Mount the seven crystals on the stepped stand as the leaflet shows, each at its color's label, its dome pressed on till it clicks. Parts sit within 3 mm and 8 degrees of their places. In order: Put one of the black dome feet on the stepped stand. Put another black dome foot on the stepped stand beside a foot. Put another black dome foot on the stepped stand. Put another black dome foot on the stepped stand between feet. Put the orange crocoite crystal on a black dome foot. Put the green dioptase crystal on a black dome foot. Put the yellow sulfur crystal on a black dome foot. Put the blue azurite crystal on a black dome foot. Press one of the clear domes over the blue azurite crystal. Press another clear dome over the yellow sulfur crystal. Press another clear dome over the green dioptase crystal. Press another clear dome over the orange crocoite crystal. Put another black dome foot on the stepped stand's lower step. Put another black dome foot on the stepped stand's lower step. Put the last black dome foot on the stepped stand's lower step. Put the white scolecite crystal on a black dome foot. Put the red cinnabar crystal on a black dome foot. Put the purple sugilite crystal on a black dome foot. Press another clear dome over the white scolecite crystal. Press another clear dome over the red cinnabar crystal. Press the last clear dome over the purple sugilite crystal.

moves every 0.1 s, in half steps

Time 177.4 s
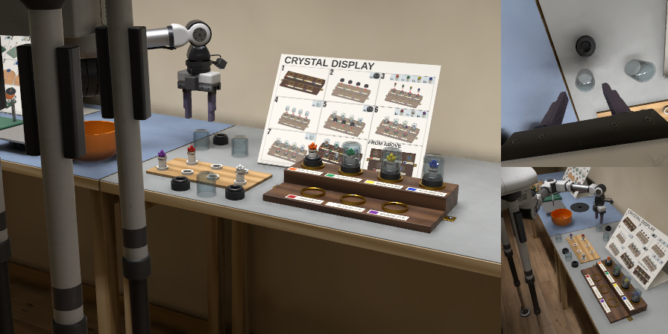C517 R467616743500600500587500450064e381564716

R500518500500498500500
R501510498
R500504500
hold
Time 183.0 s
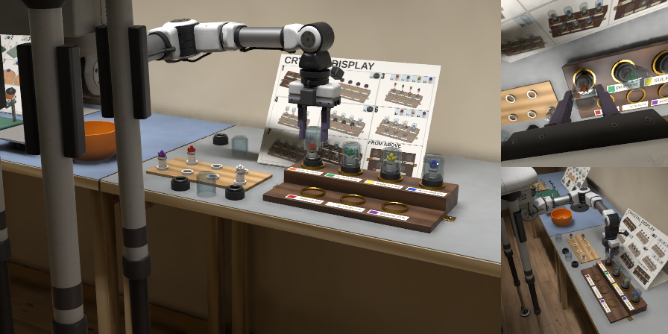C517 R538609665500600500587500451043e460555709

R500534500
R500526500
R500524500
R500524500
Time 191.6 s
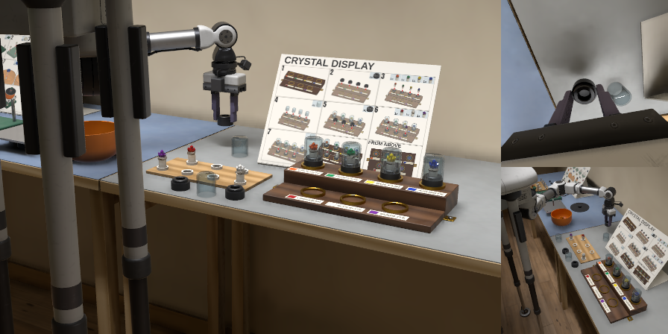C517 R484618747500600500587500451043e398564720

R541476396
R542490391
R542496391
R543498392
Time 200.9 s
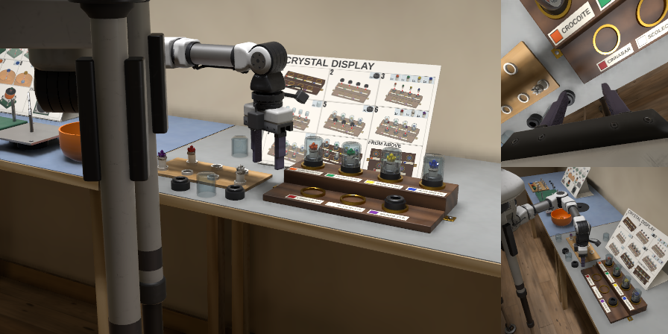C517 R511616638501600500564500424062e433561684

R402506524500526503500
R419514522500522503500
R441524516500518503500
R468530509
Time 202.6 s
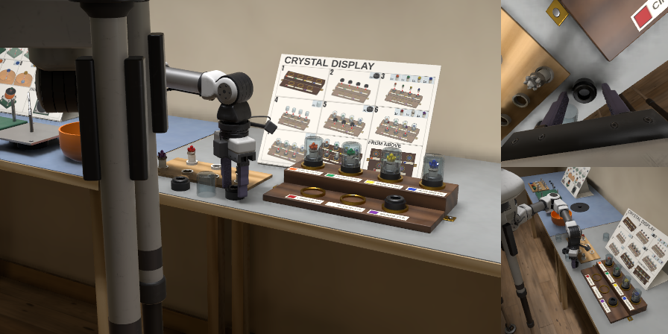C517 R492633642500600500550500413062e414570686

hold
hold
R500500500500500500477
hold
hold
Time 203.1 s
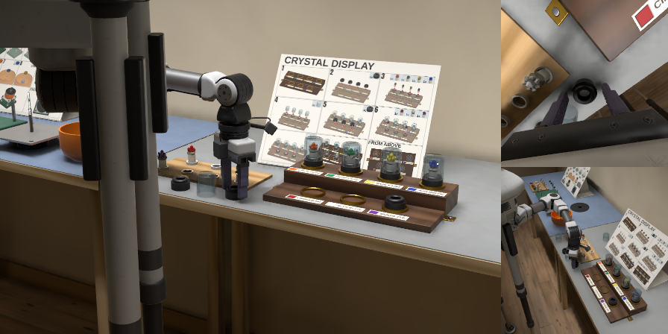C517 R492634642500600500550500413057e414570686

hold
hold
hold
R500496500
R501480498
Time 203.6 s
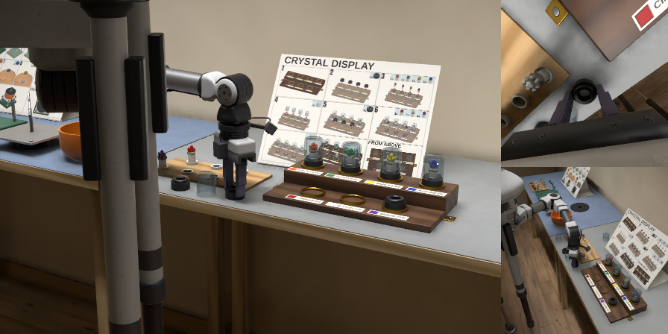C517 R492634642500600500550500413043e414570686

R507464498
R534458491500498500500
R565460484500496500500
R587466478500494500500
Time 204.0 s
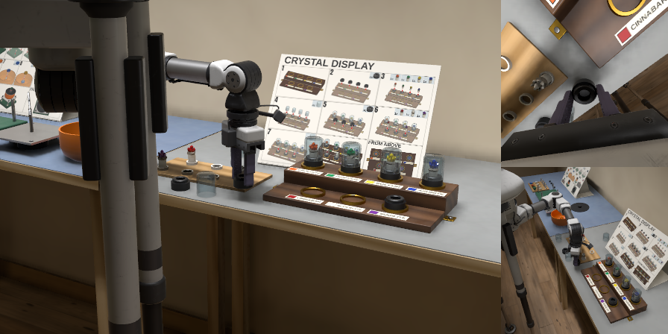C517 R499626640500600500551500414043e422566686

R594472475500494500500
R594476475498492499500
R594476475500492497500e591498476
R594476475500492497500e589494472
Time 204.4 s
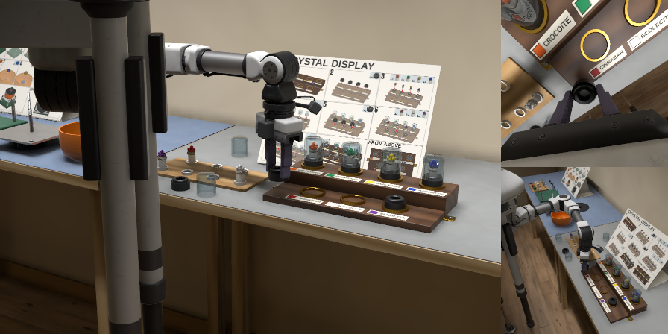C517 R519620635500600500556500417043e442563682

R594478475500492500500e588490469
R594476475500492500500
R594476475501494498500
R591480476501494498500
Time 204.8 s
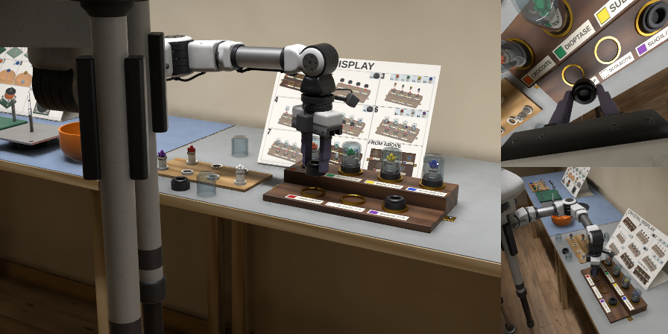C517 R539616630499600500560500420043e460561674

R590482477500492497500
R577494480500492497500
R562508484
R536520492500498500500
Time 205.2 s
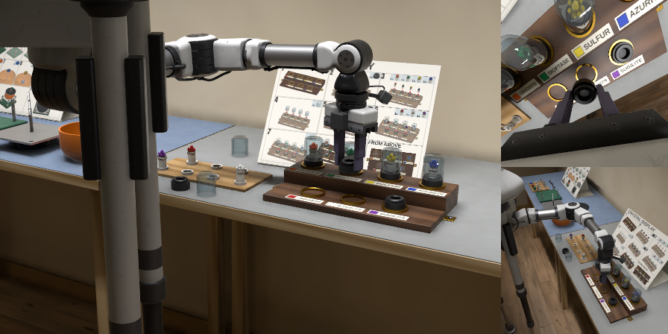C517 R555614626500600500564500423043e474559664

R511524498
R499520502
R499510502
R500504500
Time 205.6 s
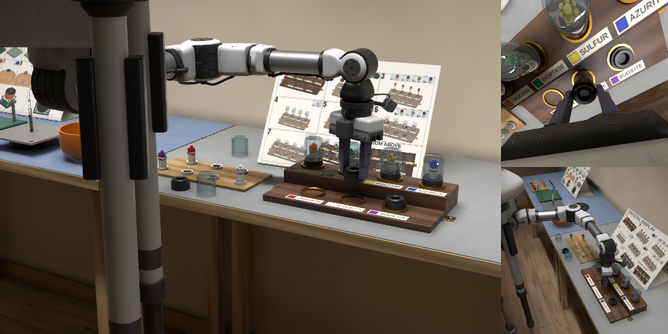C517 R556618625500600500564500423043e475561663

hold
hold
hold
R499522502
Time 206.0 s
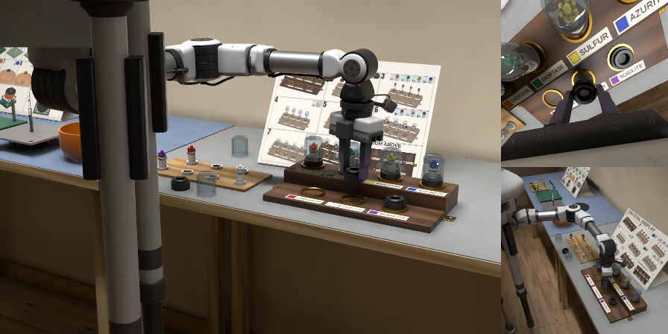C517 R556619625500600500564500423043e475561663

R499546504
R499554504
R502544501
R500530500
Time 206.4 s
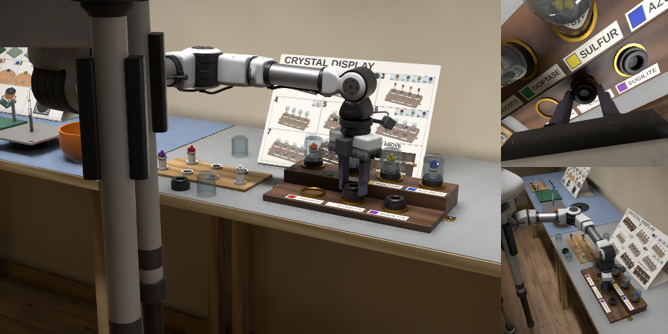C517 R556629626500600500564500423043e475566663

R500520500
R500510500
hold
hold
R500502500500500500521
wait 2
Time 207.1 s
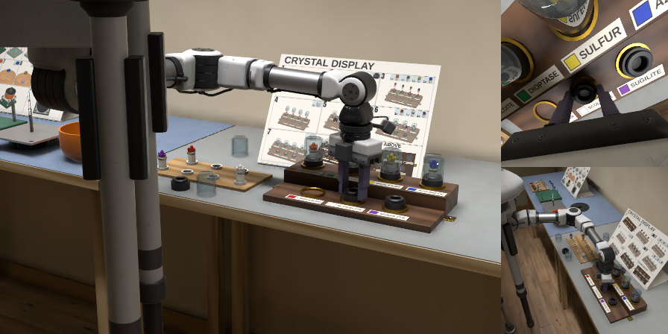C517 R556630626500600500564500423043e475567663

hold
hold
hold
hold
hold
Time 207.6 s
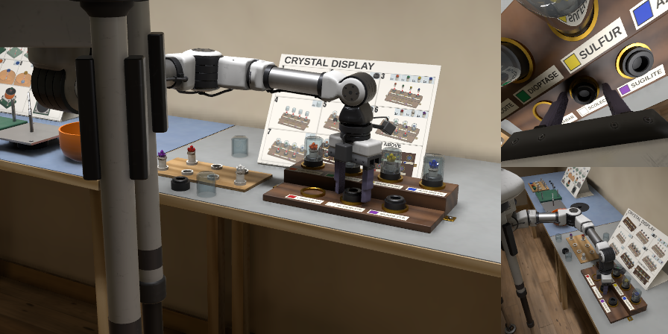C517 R556631626500600500564500423064e475567663

R500488500
R498470499
R490448503
R474432508500504500500
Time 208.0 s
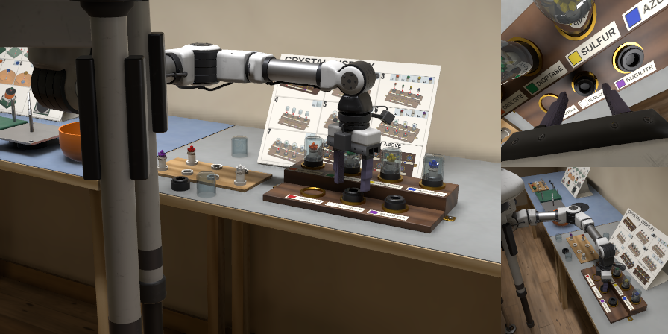C517 R556625626500600500564500423064e474564664

R450434517500506500500e456476535
R425448524500510500500
R406468532500510500500
R398486533500510500500
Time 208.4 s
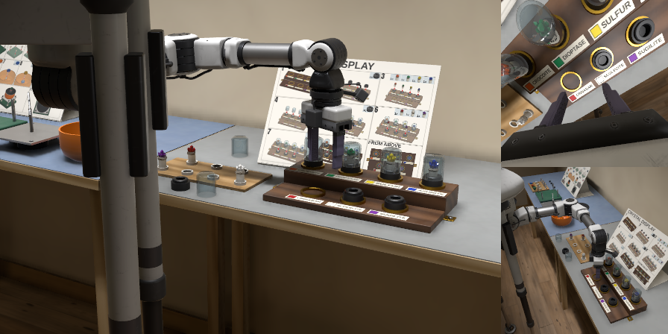C517 R539613632501600500559500419064e462560673

R395496534500510503500
R395504534500510503500
R395506536500510503500
R394508535499510502500
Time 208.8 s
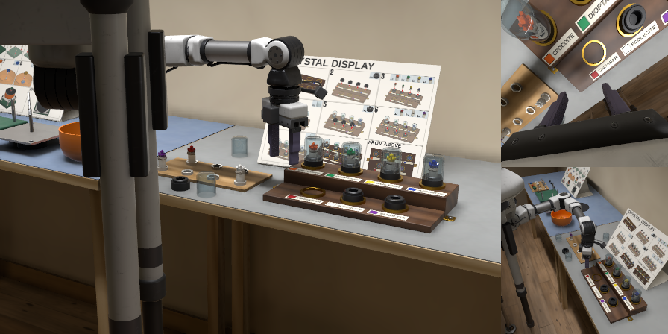C517 R517613639500600500553500415064e441560682

R394508535499510502500
R395508534500510500500e388514516
R396508535502510501500e384516511
R395508534500512503500
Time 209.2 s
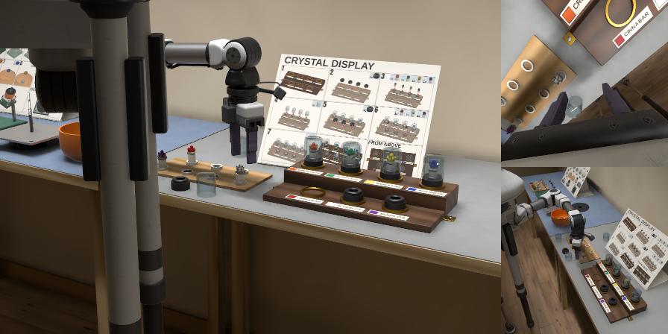C517 R497615645501600500547500412064e417562686

R395506534500512503500
R395506534499510502500
R396506535499510502500
R400508533499510502500
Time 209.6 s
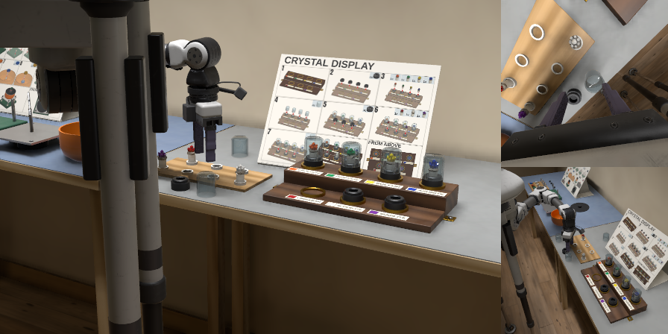C517 R475616652501600500540500408064e391564683

R414516528502508501500
R430524523502508501500
R456528515
R481528506
